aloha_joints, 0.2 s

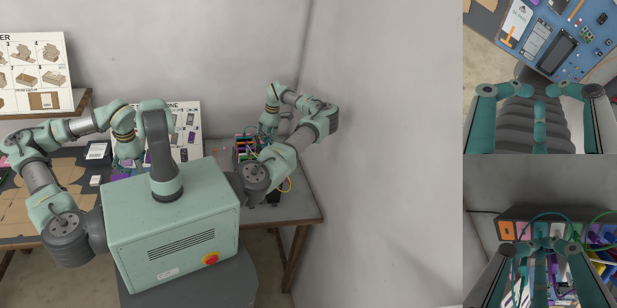R joints 106 71 -115 82 -109 95 26, 469 -523 174, 2 5 -100, -71 71 3, 0, tips 0 -6 145, 8 5 146, -6 5 146. L joints 92 22 -76 121 -126 127 13, 374 52 269, 0 0 -100, 74 -67 0, 22, tips 0 19 132, 16 -10 132, -16 -9 132. Torso joints 422. Base. Camera -435 54 1002, 69 -31 -66, -40 -92 2
[1.606, 0.381, -1.322, 2.110, -2.194, 2.217, 0.229, 0.15, 0.000, 0.019, 0.132, 0.016, -0.010, 0.132, -0.016, -0.009, 0.132, 1.848, 1.231, -2.010, 1.430, -1.901, 1.651, 0.450, 0.00, 0.000, -0.006, 0.145, 0.008, 0.005, 0.146, -0.006, 0.005, 0.146, 0.422, 0.000, 0.000, 0.000]

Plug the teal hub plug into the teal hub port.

[1.607, 0.379, -1.323, 2.107, -2.194, 2.218, 0.227, 0.15, 0.000, 0.019, 0.132, 0.017, -0.010, 0.132, -0.016, -0.010, 0.133, 1.827, 1.236, -2.012, 1.430, -1.897, 1.629, 0.454, 0.00, 0.000, 0.001, 0.143, -0.002, -0.001, 0.140, 0.004, -0.002, 0.139, 0.422, 0.000, 0.000, 0.001]
